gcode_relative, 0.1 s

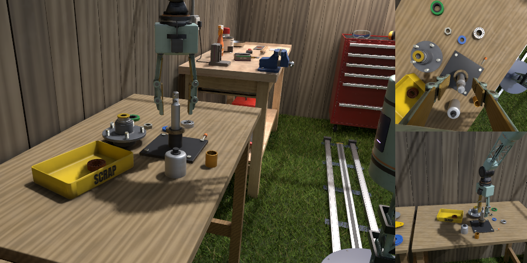R 768 257 142, -1 0 -100, -92 -39 1, 74. Base. Camera 423 1234 460, 25 -90 -36, -96 -28 3

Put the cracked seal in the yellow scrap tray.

G91 G1 X-0.7 Y0.1 Z-16.6
